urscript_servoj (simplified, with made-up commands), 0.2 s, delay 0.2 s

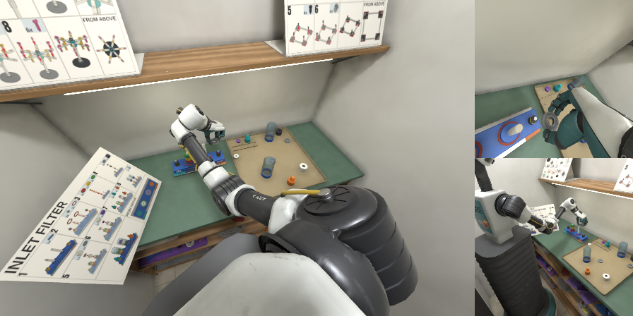R joints 39 -2 70 -36 -97 68, 571 -312 180, 0 2 -100, 26 -96 -2, 34, tips 15 20 124, 24 69 126, 6 69 125, -10 41 61, -22 40 56. Torso joints 442. Base. Head -38 50. Camera 54 -51 720, 50 -39 -77, -62 -79 0
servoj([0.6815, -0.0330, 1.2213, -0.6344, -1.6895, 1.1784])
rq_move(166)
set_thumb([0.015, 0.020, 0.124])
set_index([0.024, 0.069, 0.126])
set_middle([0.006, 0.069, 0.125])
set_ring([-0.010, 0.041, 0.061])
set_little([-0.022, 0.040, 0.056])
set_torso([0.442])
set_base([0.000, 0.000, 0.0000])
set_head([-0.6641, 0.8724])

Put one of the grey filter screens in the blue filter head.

servoj([0.7669, -0.1182, 1.0340, -0.6965, -1.5766, 1.1842])
rq_move(205)
set_thumb([0.015, 0.026, 0.124])
set_index([0.024, 0.067, 0.125])
set_middle([0.006, 0.066, 0.124])
set_ring([-0.010, 0.041, 0.062])
set_little([-0.021, 0.039, 0.056])
set_base([0.000, 0.000, 0.0002])
